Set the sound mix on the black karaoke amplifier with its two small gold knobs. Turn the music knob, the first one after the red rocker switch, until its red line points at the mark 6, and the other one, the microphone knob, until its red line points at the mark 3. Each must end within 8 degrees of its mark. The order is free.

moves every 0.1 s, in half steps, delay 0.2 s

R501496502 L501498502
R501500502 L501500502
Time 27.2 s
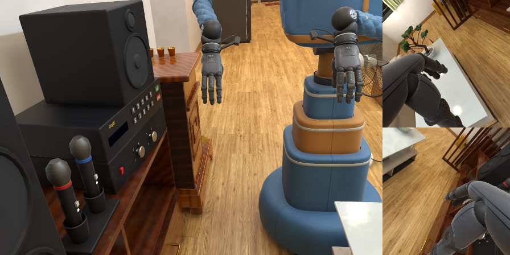C527 R513600512500600500484500401096t517487622i529606624m506607625r482607621e511526609 L605596483500600500516500599096t517513622i529394623m506393625r482393621e680564537

R501508502e502512499 L501506502e507508482
R503516500e503522500 L503516500e511518472
R503524500e503530500 L504526499e507528480
R501532502e503536500 L501534502e502536493
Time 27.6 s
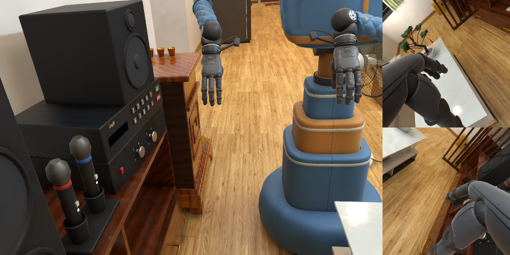C527 R513602512500600500484500401096t517487622i529606624m506607625r482607621e512527608 L605597483500600500516500599096t517513622i529394623m506393625r482393621e681564536

R502542503e504542499 L501542504e499542498
R502548503e506546498 L501548502e500544500
R503548500e506546498 L503548500e500544500
R503542500e503542498 L503544500e500544500
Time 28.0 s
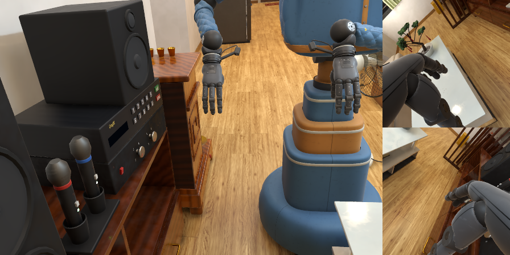C527 R513610512500600500484500401096t517487622i529606623m506607625r482607621e513535608 L605606483500600500516500599096t517513622i529394623m506393625r482393621e682572533

R501538502e502540499 L502538503e499544498
R501536502e502540499 L502538503e498544497
R501538502e503540498 L501540502e499544496
R501540502e502540496 L501540502e499542496
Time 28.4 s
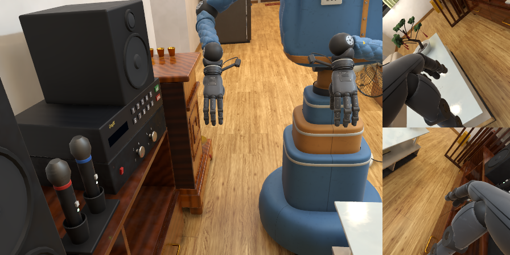C527 R513622512500600500484500401096t517487622i529606623m506607625r482607621e514546608 L605618483500600500516500599096t517513622i529394623m506393625r482393621e682584533

R503538500e502538496 L503538500e498542497
R504538502e502538496 L503540500e499542498
R502538503e502538496 L501538502e498542497
R501538502e502538496 L501540502e498542497
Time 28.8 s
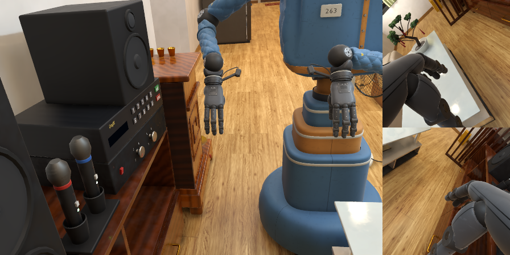C527 R513631512500600500484500401096t517487622i529606623m506607625r482607621e514555608 L605627483500600500516500599096t517513622i529394623m506393625r482393621e683593533

R501536502e502538496 L501538502e499542496
R501534502e502536496 L501536502e499542496
R501538502e501536494 L503536500e498542497
R501540502e501538494 L503540500e499542498
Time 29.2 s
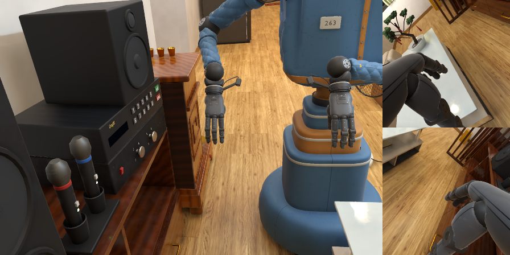C527 R513638512500600500484500401096t517487622i529606623m506607625r482607621e515561608 L605635483500600500516500599096t517513622i529394623m506393625r482393621e683600532

R501536502e502536496 L501538502e499542496
R503534500e502536496 L501536502e499542496
R503538500e504538495 L503538500e499542496
R501538502e504536495 L503538500e498542497
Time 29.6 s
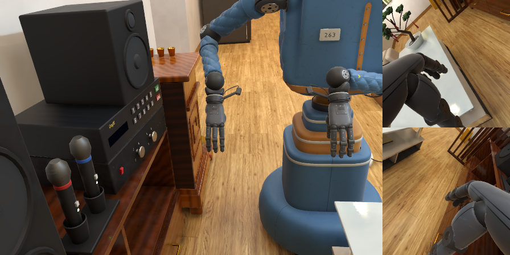C527 R513647512500600500484500401096t517487622i529606623m506607625r482607621e516568607 L605643483500600500516500599096t517513622i529394623m506393625r482393621e683610532

R501538502e504536495 L501538502e498542497
R501536502e504536495 L501538502e499542496
R500534500e504534495 L501536502e499542496
R501532502e502532496 L503532500e498542494
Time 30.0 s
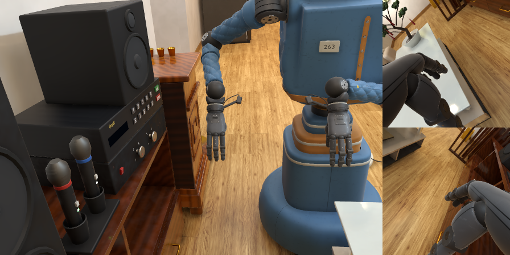C527 R513656512500600500484500401096t517487622i529606623m506607625r482607621e517576607 L605652483500600500516500599096t517513622i529394623m506393625r482393621e683619531

R503530500e502530496 L501528502e496542495
R503522500e502526496 L500522500e496538495
R501512502e502518499 L500512500e496524495
hold
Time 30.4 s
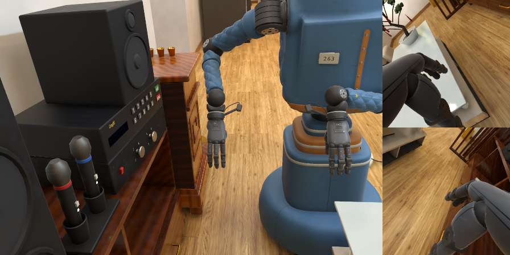C527 R513664511500600500484500401096t517487622i529606623m506607625r482607621e518583606 L605660483500600500516500599096t517513622i529394623m506393625r482393621e683628530

hold
hold
hold
hold
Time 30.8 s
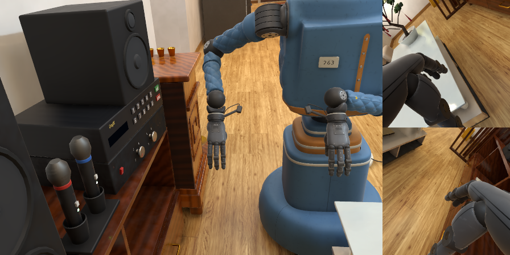C527 R513665512500600500484500401096t517487622i529606623m506607625r482607621e518585606 L605661483500600500516500599096t517513622i529394623m506393625r482393621e682631530

R496496501500500507500t500502501i500498501m500498500r500498500
R488494501499500516500t500507502i499493501m500492500r501492500
R475488503500498530500t500511501i499489501m500488500r501488500
R462482506505498544500t500508501i499489500m500488500r501489500
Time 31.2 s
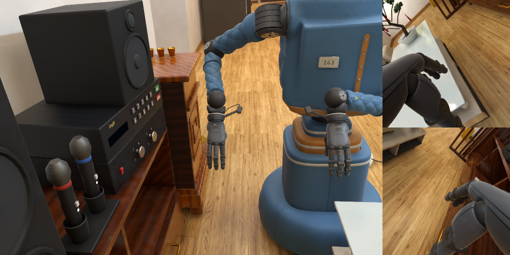C527 R512665512497600500484500401096t517489622i529605624m506606625r482605621e519586607 L605661483500600500516500599096t517513622i529394623m506393625r482393621e682631530

R452476503509496553500t500505500i500496500m500495500r500495500
R446472500513494555500t500504500i500497500m500496500r500497500
R441468501516494555500t500506501i500497501m500499500
R440468500520494557500t500501500i500498500m500498500
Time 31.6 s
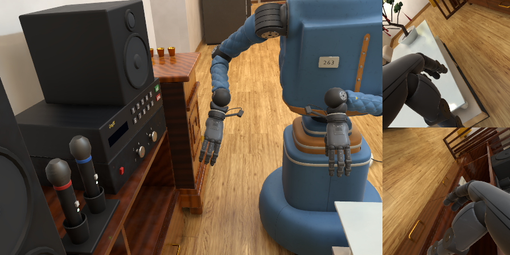C527 R500660512460591505488500401078t517499624i528593625m506594625r483594621e528593608 L605661483500600500516500599096t517513622i529394623m506393625r482393621e682631530

R440466497523494555500t500504500i500498500
R439466498525496554500t500510500i500495500m500497500
R439464498526496553500t499500500i500500499m500499500
R442464498528498554500t500496500i500502500m500501500
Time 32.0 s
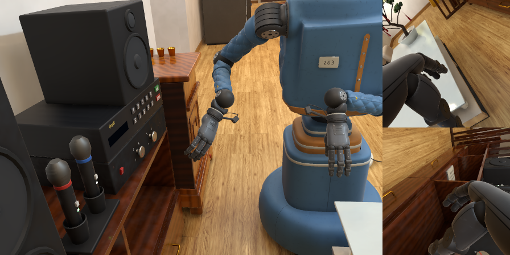C527 R486652512426566515490511401069t517505624i527589625m506591625r483592621e527598604 L605661483500600500516500599096t517513622i529394623m506393625r482393621e682631530

R442462498528502554500e475516463
R442462498528504551500m500501500e473514463
R446462498527502547500
R453466500525502541500
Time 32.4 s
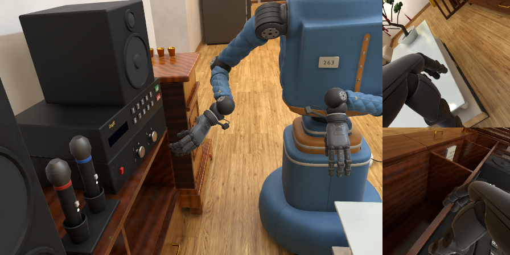C527 R473644512409532525483525405073t517502624i528591625m506592625r483592621e524601598 L605661483500600500516500599096t517513622i529394623m506393625r482393621e682631530

R466474501518502531500
R480484500511502519500
R493492500
R498494501500500503500
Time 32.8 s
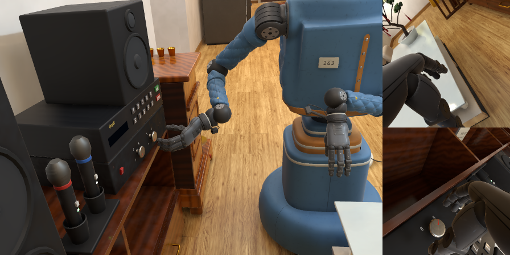C527 R463637511404501529473534410074t517501624i528591625m506592625r483592621e520603592 L605661483500600500516500599096t517513622i529394623m506393625r482393621e682632530

hold
R503498500500500500500
hold
R498498501i500498500m500497500r500497500
R485500506t500506500i499493500m500492500r501492500
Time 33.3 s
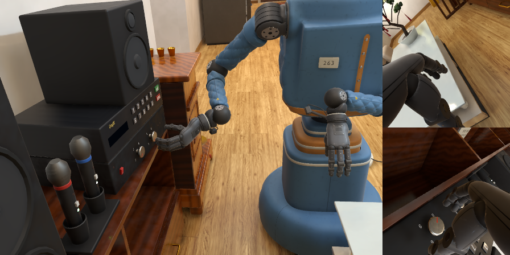C527 R463637511404500529472534410074t517501624i528591625m506592625r483592621e519603591 L605661483500600500516500599096t517513622i529394623m506393625r482393621e682632530

R471500511t500510500i499489500m500488500r501488500
R467500512i499489500m500488500r501488500
R470498510t500509500i499489500m500488500r501488500
R480498507t500508500i499488500m500488500r501488500
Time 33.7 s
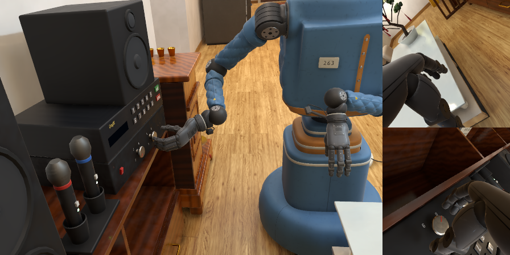C527 R459638513404500529472534410058t517508624i527583625m506582625r484583621e519602592 L605661483500600500516500599096t517513622i529394623m506393625r482393621e682632530

R491496504t500509500i499489500m500493500r501493500
Rt500509500i499494500m500501500r500495500
Ri500497499m500499499r500496500
Rt500504498i500494498m500497499r500495500
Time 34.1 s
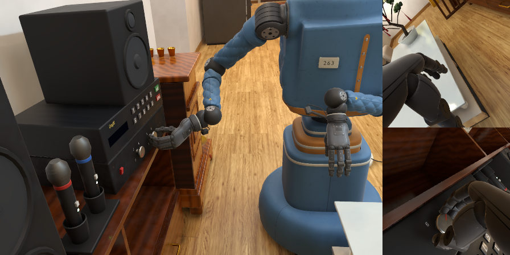C527 R455638513404500529473534410038t517518624i526571625m506573625r485570621e517601592 L605661483500600500516500599096t517513622i529394623m506393625r482393621e682632530

R499496506498500501500t501512496i499488497m500493498
R501496504488500504500t502522493i499483495m500490497
R501496504472502509500t502523493i499482495e520516503
R499494506446502518500t502523494i498481495m500488498r500498500
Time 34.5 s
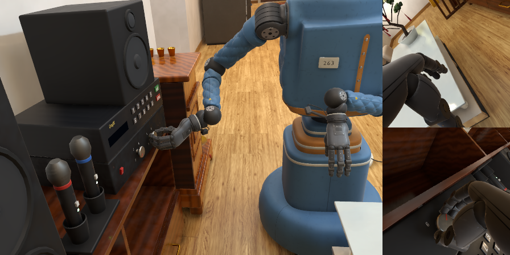C527 R455638513404500528473533409032t517523623i526570625m506573624r486565621e517600592 L605661483500600500516500599096t517513622i529394623m506393625r482393621e682632530

R498494504426502525500t503522494m500488497r500497500e552548494
R498494504417502529500m500487497
R498494507413502530500t503520494e537548463
R498494507410502529500t502519495i499482495m500489497
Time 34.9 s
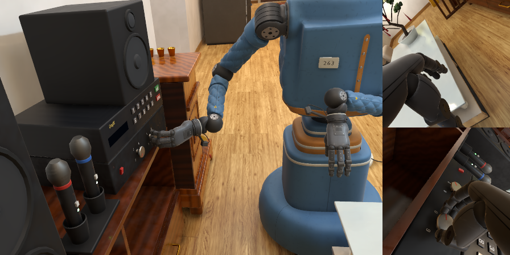C527 R455638513404500529472480406030t517525623i526570625m506572625r486563621e528610591 L605661483500600500516500599096t517513622i529394623m506393625r482393621e682632530

R498494507410502529500t501517495i499483495
R498496507411502528500t501516496i499483496m500490497
R499496508417502526500t501515496i499484496
R499496508438502521500
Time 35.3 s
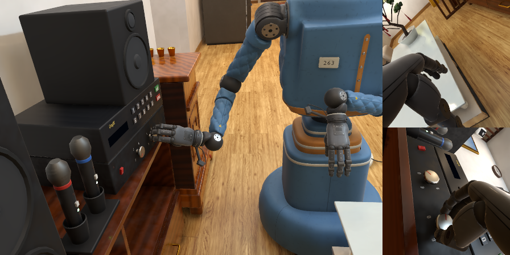C527 R455638512404500528482422440030t518525623i526570625m506572625r486562621e533619578 L605661483500600500516500599096t517513622i529394623m506393625r482393621e682631530

R499496508460502512500t500514497i499485496
R500496510478502507500m500491498
hold
Rt499515496m500492498
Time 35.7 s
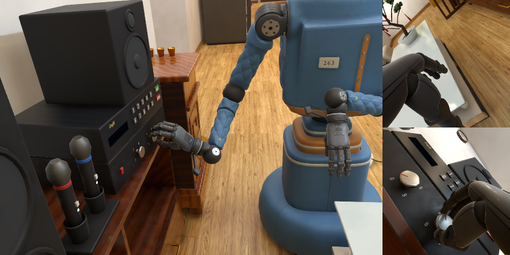C527 R455638512404500528491405469030t518524623i526569625m506571625r486562621e534623569 L605661483500600500516500599096t517513622i529394623m506393625r482393621e682631530

hold
Rt499511497i499490497m500494498
R499498506t500504499i500496499m500498499
R501498502t500499500i500501500m500501500r500501500
R506498498t500499500i500501500m500501500r500502500
R512498499502502499500t500498500i500502500m500502500r500503500
